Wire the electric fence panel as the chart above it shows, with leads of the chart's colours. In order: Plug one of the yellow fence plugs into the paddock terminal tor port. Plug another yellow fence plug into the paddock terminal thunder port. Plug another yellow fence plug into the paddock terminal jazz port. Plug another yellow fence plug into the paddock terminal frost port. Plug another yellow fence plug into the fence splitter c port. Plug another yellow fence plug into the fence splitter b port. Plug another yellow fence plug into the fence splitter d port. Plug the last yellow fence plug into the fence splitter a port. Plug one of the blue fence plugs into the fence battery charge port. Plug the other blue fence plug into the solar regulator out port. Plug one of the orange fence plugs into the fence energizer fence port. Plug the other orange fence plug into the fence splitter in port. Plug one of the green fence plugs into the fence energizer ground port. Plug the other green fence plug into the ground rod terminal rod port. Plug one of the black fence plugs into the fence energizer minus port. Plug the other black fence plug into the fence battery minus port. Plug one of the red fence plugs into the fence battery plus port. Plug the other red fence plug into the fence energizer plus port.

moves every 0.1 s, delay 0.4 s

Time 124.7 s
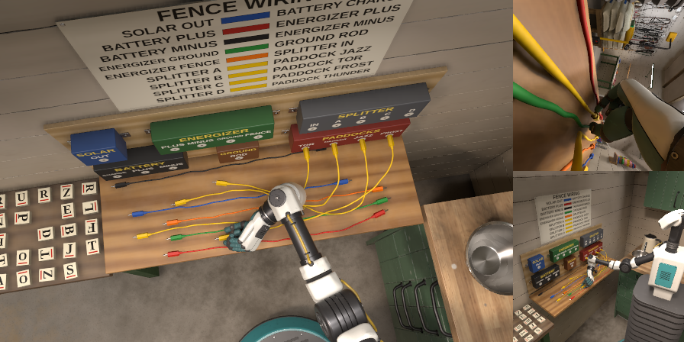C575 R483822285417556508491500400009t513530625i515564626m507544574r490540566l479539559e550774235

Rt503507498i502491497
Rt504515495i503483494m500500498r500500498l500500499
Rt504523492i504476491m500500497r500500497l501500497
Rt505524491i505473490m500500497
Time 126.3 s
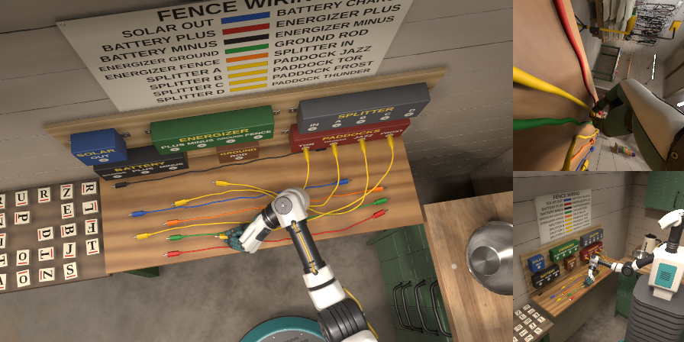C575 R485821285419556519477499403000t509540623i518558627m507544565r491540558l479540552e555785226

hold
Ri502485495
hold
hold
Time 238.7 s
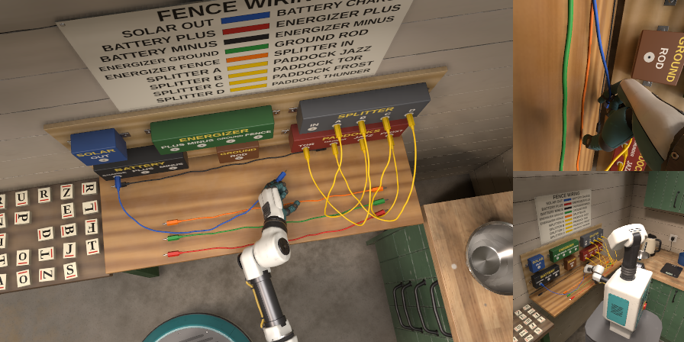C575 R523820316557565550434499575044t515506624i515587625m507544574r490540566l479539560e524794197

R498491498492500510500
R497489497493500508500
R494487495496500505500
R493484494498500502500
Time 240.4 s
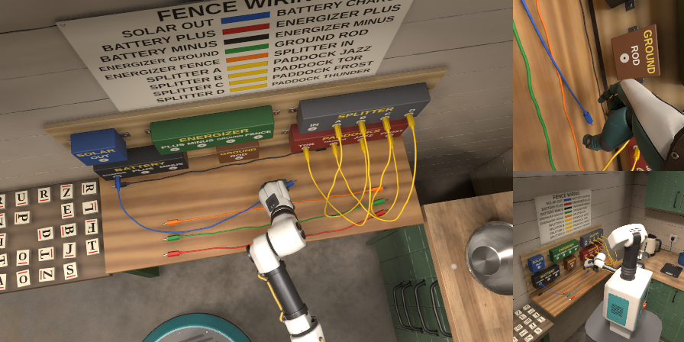C575 R519810312538586534434499575044t515506624i515587625m507544574r490540566l479539560e537782203

R503506510512495488500t500508500i500494500
R503506509512495488500t500501500i500495499
R503506509511496489500t501506498i501488497m500500498r500500498l500501498
R502510505507497493500t500502499i500497499m499500500r500500499l500501500
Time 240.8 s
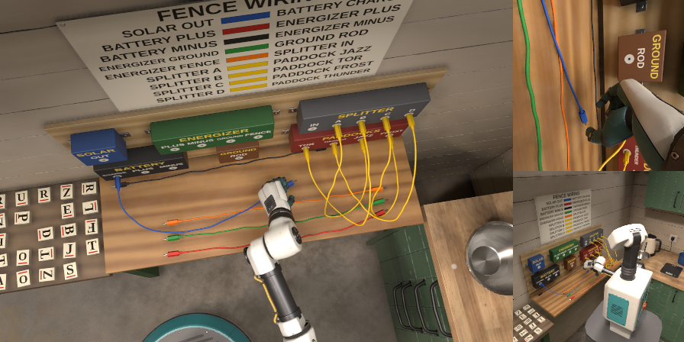C575 R521812317547572550428498570021t515521624i515571626m507544574r490540566l479539560e531788200

R500512502503499497500t501509498i501493498m500500498r500500498l500500499
R499512500t500499501i500502501m500500501r500500501l500500501
R498512499t500506499i501494499m500500498r500500499l500500499
R499512499t500499501i500502501m500500501r500500501l500500501
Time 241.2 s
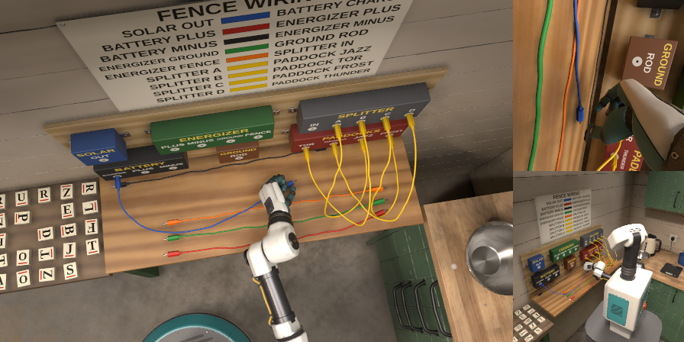C575 R523815322554555564424499565010t515528623i516562624m507544573r490540565l479539559e527792198

R499511499t500497501i499505501
R499507500i499507502
Rt501496501i499507501
Rt501496501i499507501
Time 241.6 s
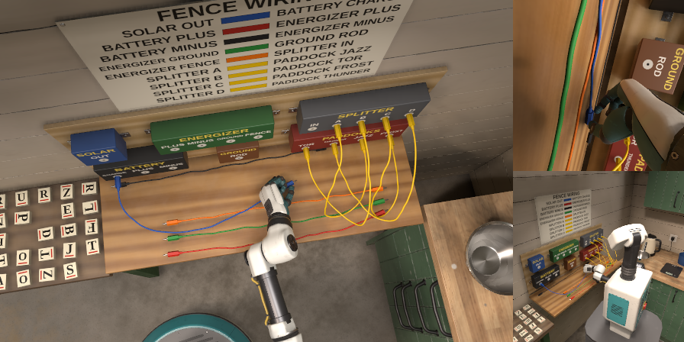C575 R523821322554553565423499564005t515532623i516559624m506544573r490540565l479539559e524794197

Rt501503501i500499501
Rt501505501i500498501
Ri500497501
R501503499t502507500i501494500
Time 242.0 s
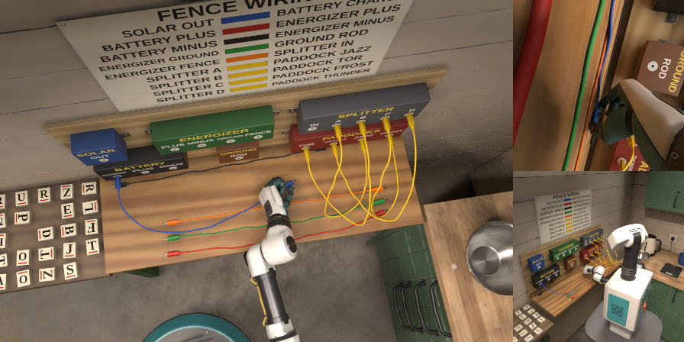C575 R522822322554553566423499564009t514529624i515564625m507544574r490540566l478539560e523794197

Rt502507500i501494500
Rt501508499i501492499
Rt502509497i502490497l500500499
Rt503516494i503483494m500500497r500500497l501500497
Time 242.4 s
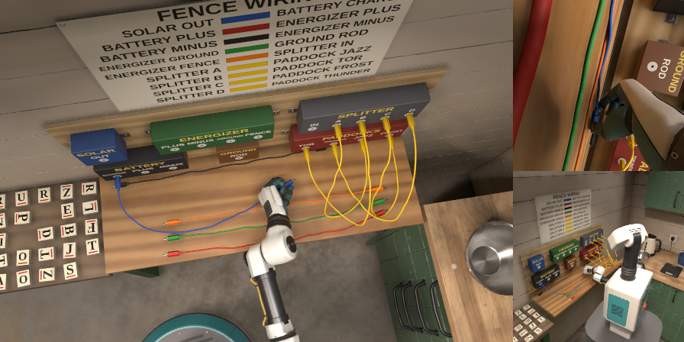C575 R522822322554553566423498564006t514532625i515563626m507544574r490540566l478539560e523794197

Rt503521491i504477490
Rm500500497r500500497
Rt503521492i504477491m500500497r500500497l501500498
Rm500500497l501500498
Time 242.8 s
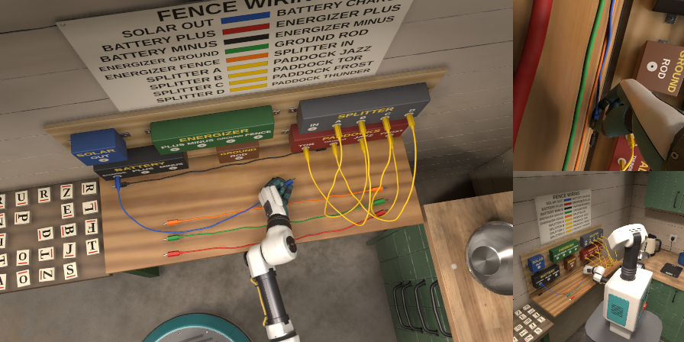C575 R522822322554553566423498564002t514535625i515562627m507544574r490540566l478539559e523794197

Rm500500497r500500497l500500498
Rm500500497r500500497l500500498
R501501499
R501498499m500500497r500501497l500501498
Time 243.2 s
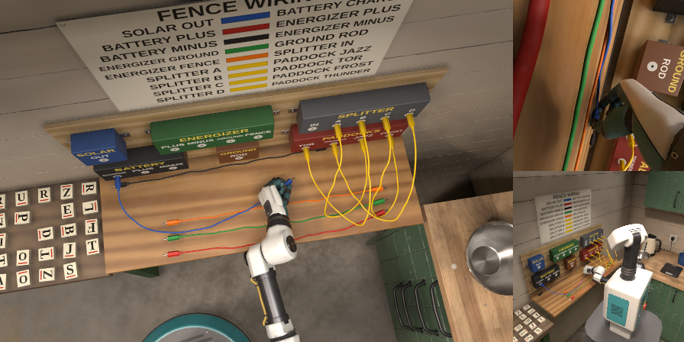C575 R522822322554553566423498564001t514537624i515561626m507544570r490540562l479539556e523794197

R501496499
R500493499m500500497l500501498
Rt501515495i503484494r500501499
Rt500510497i502489497m500501498l500501499
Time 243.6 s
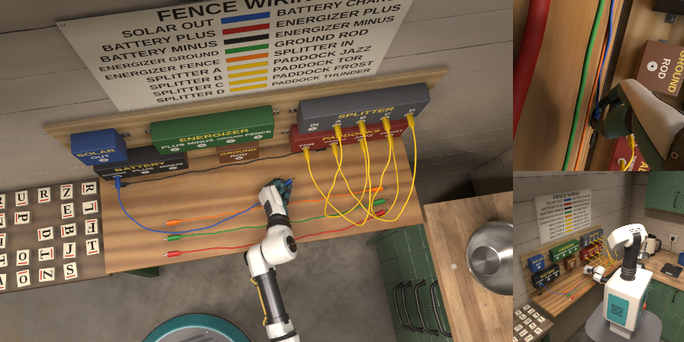C575 R522822322554553566423499564001t514537624i515560626m507544567r490540559l479539554e523794197

Rr499501499
Rr499501499l500501499
Rr499502499
hold
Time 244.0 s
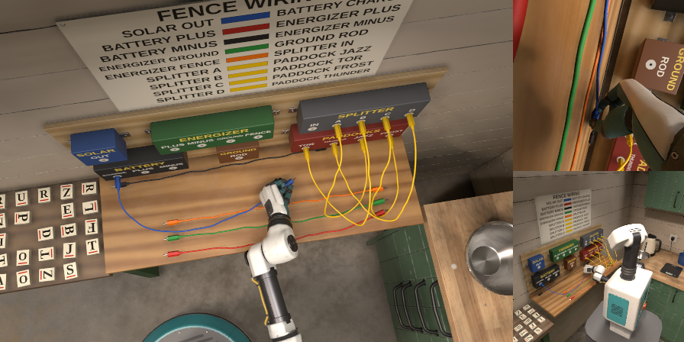C575 R523821322554554565423499564001t515536625i516559626m507544564r490541557l478541552e524794197

hold
R496486497
R491472495500499501500
R484461495500495504500
R479457496499492506500
